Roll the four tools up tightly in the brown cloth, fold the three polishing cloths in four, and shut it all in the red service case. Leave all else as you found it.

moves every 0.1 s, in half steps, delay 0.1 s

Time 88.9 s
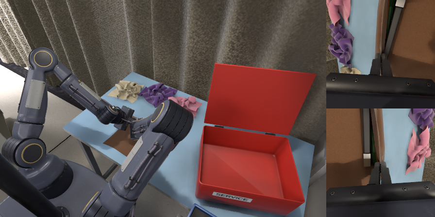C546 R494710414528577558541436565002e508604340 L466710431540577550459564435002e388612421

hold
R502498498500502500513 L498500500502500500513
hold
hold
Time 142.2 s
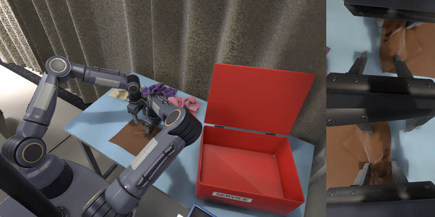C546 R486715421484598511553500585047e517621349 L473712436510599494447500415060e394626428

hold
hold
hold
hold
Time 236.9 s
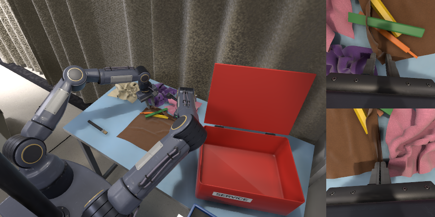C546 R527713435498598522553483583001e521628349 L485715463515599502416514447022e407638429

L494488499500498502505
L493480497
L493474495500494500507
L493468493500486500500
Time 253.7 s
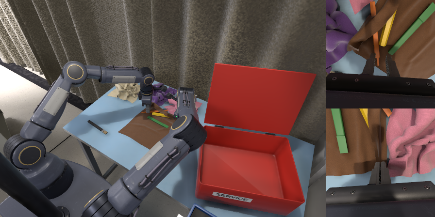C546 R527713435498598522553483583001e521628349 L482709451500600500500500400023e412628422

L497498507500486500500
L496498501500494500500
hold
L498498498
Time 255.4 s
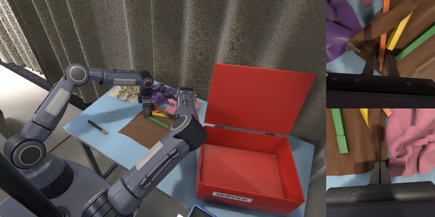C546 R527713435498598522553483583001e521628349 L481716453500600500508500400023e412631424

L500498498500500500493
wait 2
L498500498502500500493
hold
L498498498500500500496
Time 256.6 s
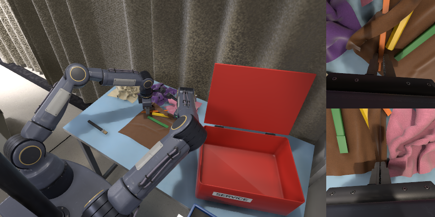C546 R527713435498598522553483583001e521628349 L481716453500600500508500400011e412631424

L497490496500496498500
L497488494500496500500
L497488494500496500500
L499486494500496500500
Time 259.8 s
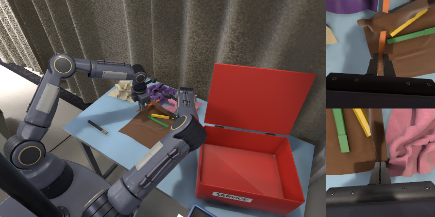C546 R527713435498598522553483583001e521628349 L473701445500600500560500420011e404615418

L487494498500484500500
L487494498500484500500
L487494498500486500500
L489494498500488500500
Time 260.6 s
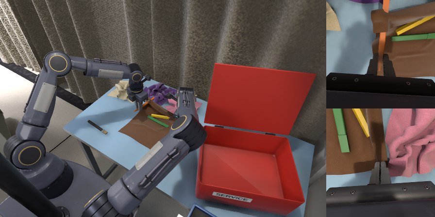C546 R527713435498598522553483583001e521628349 L470700444501600500572499431011e402613417

hold
hold
hold
hold
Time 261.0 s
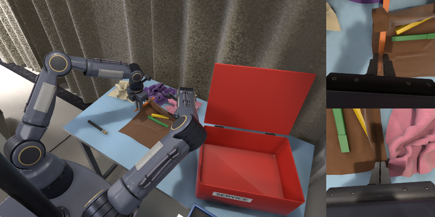C546 R527713435498598522553483583001e521628349 L470700444501600500572499431011e402613417

L496498501
L492498501
L490498504
L489498504
L489498506
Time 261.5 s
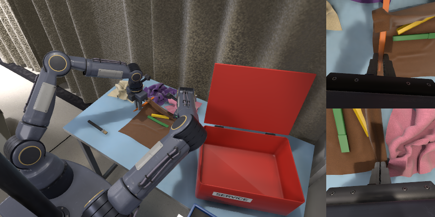C546 R527713435498598522553483583001e521628349 L469700445501600500572499430011e401612417

L487498506500498502500
L487498506
L489498506
L489498506
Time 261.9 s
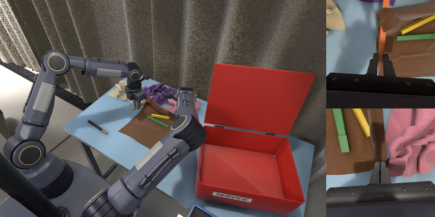C546 R527713435498598522553483583001e521628349 L467700446500600500572500431011e400612418

L489498506
L489498504
L489498504502498500500
L489498506
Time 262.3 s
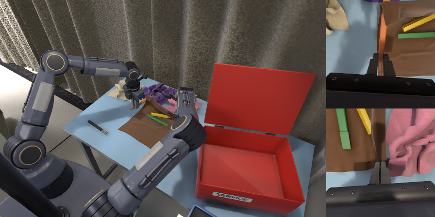C546 R527713435498598522553483583001e521628349 L465700448500600500573500431011e398612418

L489496506
L489496506
L487498504
L487500504
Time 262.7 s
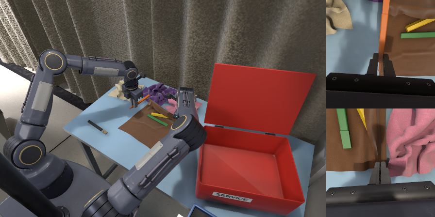C546 R527713435498598522553483583001e521628349 L463699449500600500573500432011e397611418

L489498506
L491498506500498500500
L489498504
L489498504
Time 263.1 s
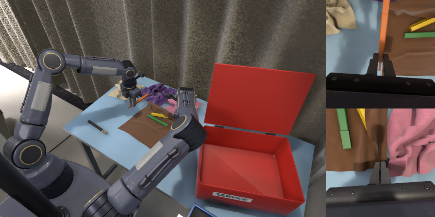C546 R527713435498598522553483583001e521628349 L461700451500600500574500432011e395611418

L489498506
L489498506
L489498504
L490498504
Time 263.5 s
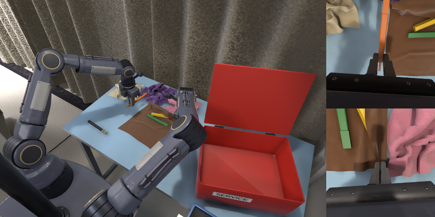C546 R527713435498598522553483583001e521628349 L459699452500600500574500432011e394611418

hold
hold
hold
hold
L502498498500504500500
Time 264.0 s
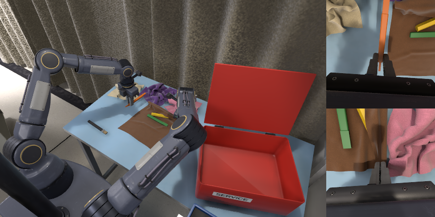C546 R527713435498598522553483583001e521628349 L458699453500600500574500432011e394611418

L505498495500508500500
L509498494500516500500e505512507
L515498491500526500500e506514509
L517498491500534500500
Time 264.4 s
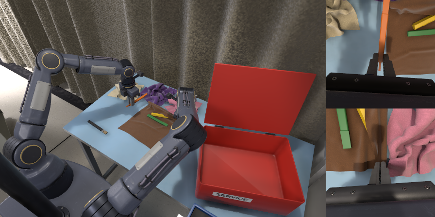C546 R527713435498598522553483583001e521628349 L459699452500600500568500427011e394611419

L521498490500538500500
L523498490500538500500
L525498490500540500500
L525498490500540500500
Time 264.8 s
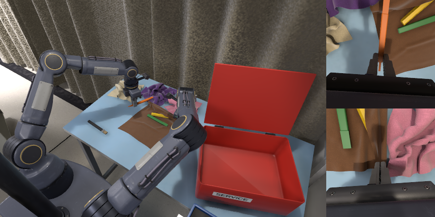C546 R527713435498598522553483583001e521628349 L465699450500600500543500410011e397614420

L525498490500540500500
L523498490500538500500
L523500490500540500500
L523500490502540500500
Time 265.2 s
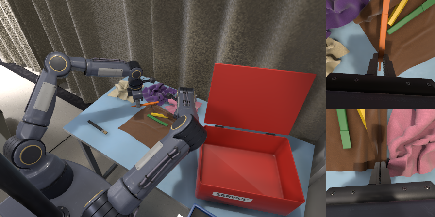C546 R527713435498598522553483583001e521628349 L469699449499600500519500402011e399616421

L523504490500540500500
L523506492500540500500
L523510494500540498500
L523512492500538498500
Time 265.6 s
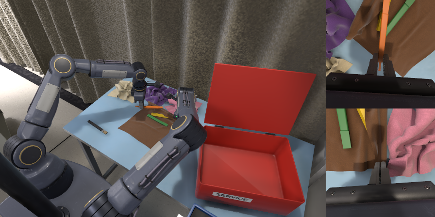C546 R527713435498598522553483583001e521628349 L475701447500600500487500401011e404620422

L523510492500540500500
L521510492500540500500e519526507
L523510492502540500500e517528507
L519514493502536500500e519526507
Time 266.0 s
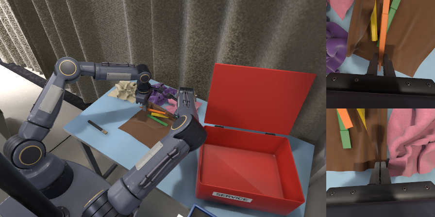C546 R527713435498598522553483583001e521628349 L479703446500600500463500407011e407623422

L519516495500532500500e521522502
L513520496500524500500e517520503
L509522494500516498500
L504522497500508498500
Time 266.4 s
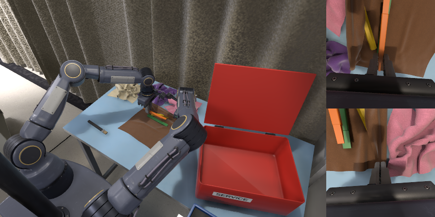C546 R527713435498598522553483583001e521628349 L483707445500600500444500417011e410628423

L502520500
L500516498
L500510498
L498504498
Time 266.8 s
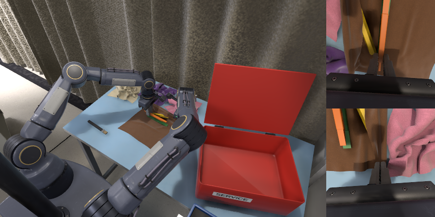C546 R527713435498598522553483583001e521628349 L484711445500600500443500418011e411630424

hold
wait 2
L498500500
L498502500500502500500
L498504500
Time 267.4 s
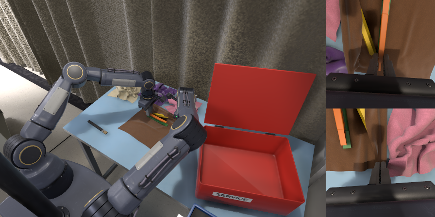C546 R527713435498598522553483583001e521628349 L483712445500600500443500418011e411630424

L498506500
L498506500
L498504498
hold
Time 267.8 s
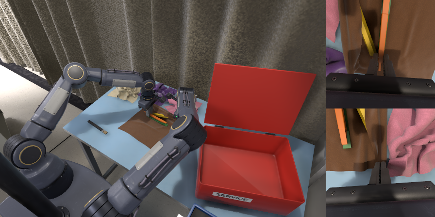C546 R527713435498598522553483583001e521628349 L483713445500600500442500418011e411631424

L498500498
hold
hold
L500498498500500500510
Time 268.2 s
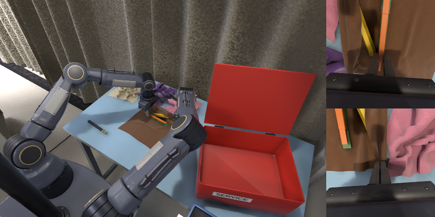C546 R527713435498598522553483583001e521628349 L483713445500600500442500418011e411631424

L498498498500500500508
hold
hold
hold
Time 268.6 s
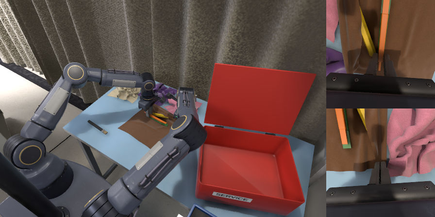C546 R527713435498598522553483583001e521628349 L483713445500600500442500418019e411631424

hold
hold
hold
hold
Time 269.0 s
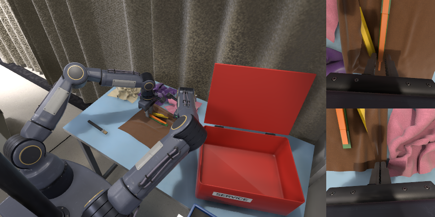C546 R527713435498598522553483583001e521628349 L483713445500600500442500418019e411631424

L500496498
L500494498500500500509
L500490498
L500486500502500500528
L504484499
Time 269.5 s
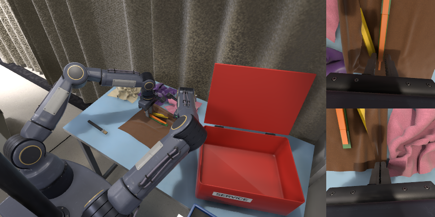C546 R527713435498598522553483583001e521628349 L483712445500600500442500418030e411630424

L508484499500502500521
L512488500500504500500
L513490502
L513494502500502500500
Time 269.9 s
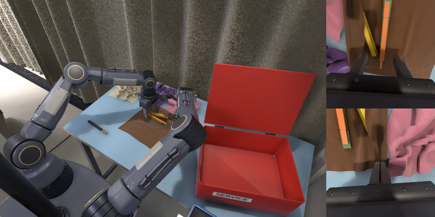C546 R527713435498598522553483583001e521628349 L486709445500600500441500419058e413630423

L512496500500502500500
L510498500500504500500
L506498501
hold
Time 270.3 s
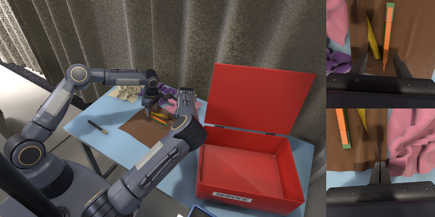C546 R527713435498598522553483583001e521628349 L488709446500600500439500421058e415632422

hold
hold
L498504498500500500496
L498510498
L498516498
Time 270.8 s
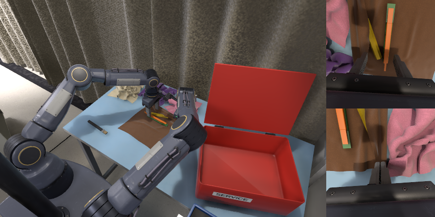C546 R527713435498598522553483583001e521628349 L488710446500600500439500421058e416632422

L497520496
L497522496
L498520498
L498516500
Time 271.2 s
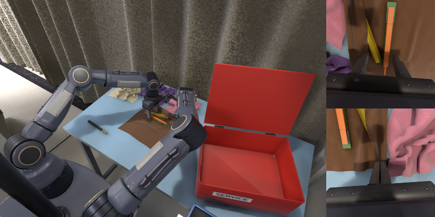C546 R527713435498598522553483583001e521628349 L488714446500600500439500421054e416634423

L498510498
L498506498
hold
hold
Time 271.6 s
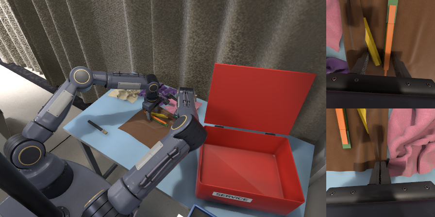C546 R527713435498598522553483583001e521628349 L488716446500600500439500421054e416635423

hold
L500498498500498500497
hold
L500498500
hold
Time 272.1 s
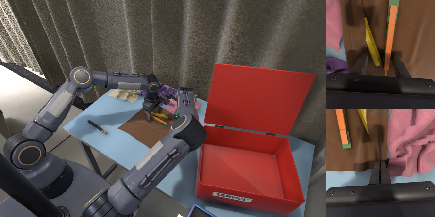C546 R527713435498598522553483583001e521628349 L488716446500600500440500420054e417635423

L500498500
L500498500500500500497
L500498500
L500498502500500500497
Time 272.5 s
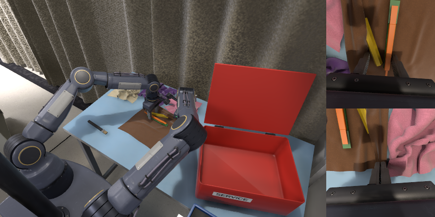C546 R527713435498598522553483583001e521628349 L489716446499600500440500420048e417635423

hold
L500498500500500498497
L500496500
L500496502502500500497
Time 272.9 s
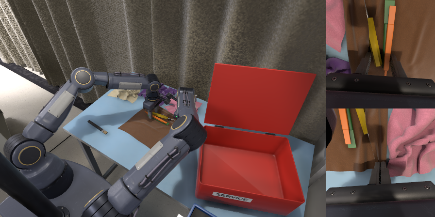C546 R527713435498598522553483583001e521628349 L489716446500600500440500420042e417636423

hold
L500500500500500500497
hold
L500498500500500500497
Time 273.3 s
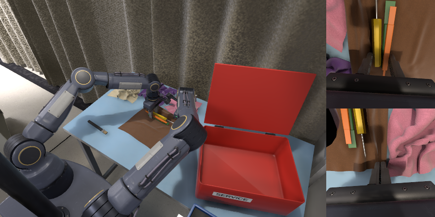C546 R527713435498598522553483583001e521628349 L490716447500600500440500420036e418636423

hold
hold
hold
hold
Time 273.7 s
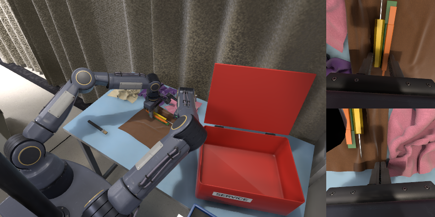C546 R527713435498598522553483583001e521628349 L490716447500600500440500420034e418636423

hold
hold
L498498498500500500507
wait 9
L498494500
L498490500
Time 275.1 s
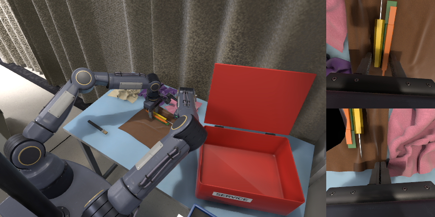C546 R527713435498598522553483583001e521628349 L490716447500600500440500420041e418636423

L498480498
L496472499500500498500
L489464498
L479464496500502500497
